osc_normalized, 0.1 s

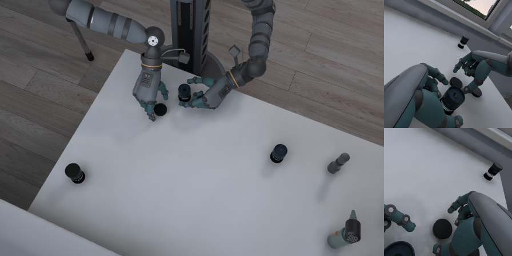R 404 114 22, 1 23 -97, 100 -4 0, 45, tips 15 6 124, 15 87 125, 7 44 74, -10 40 65, -21 39 59. L 331 174 39, 10 -89 -45, -99 -11 0, 44, tips 15 -6 124, 15 -87 125, 7 -43 74, -10 -40 66, -22 -39 59. Camera 873 413 1105, -38 -15 -91, -40 92 1

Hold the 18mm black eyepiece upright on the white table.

[0.027, -0.032, 0.095, 0.027, -0.003, -0.014, 0.07, 0.000, 0.000, 0.000, 0.000, 0.000, 0.000, 0.000, 0.000, 0.000, 0.000, 0.000, 0.000, 0.000, 0.000, 0.000, 0.013, 0.014, 0.100, 0.000, 0.000, 0.000, 0.07, 0.000, 0.000, 0.000, 0.000, 0.000, 0.000, 0.000, 0.000, 0.000, 0.000, 0.000, 0.000, 0.000, 0.000, 0.000]
